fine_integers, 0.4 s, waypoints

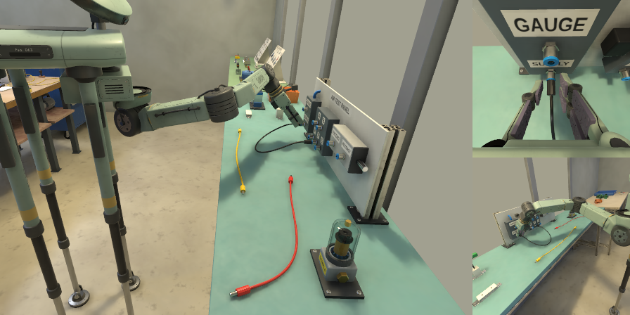R 890 -52 101, 60 -24 -76, -37 -93 0, 30. Base. Camera 189 -1082 503, 34 83 -44, 93 -36 5
89037,-5212,10056,27807,-5401,10203,2971,0,0,0

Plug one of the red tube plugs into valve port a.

86580,-6259,11854,27935,-4875,10193,2970,0,-1,-1
